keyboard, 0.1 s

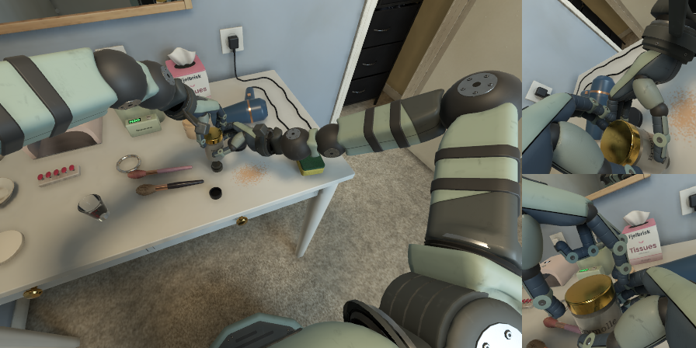R -112 421 409, -90 36 -26, -27 0 96, 42, tips 14 11 104, 18 66 105, 3 66 105, -10 64 102. L -113 385 410, -1 100 1, -46 0 -89, 55, tips 13 -5 104, 20 -73 106, 5 -73 105, -9 -34 55. Camera 541, 0 80 61, 100 0 0

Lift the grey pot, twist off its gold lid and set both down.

R> x15 L> w1 e1 x9 thumb 0 -2 0 index 0 1 0 middle 0 2 0
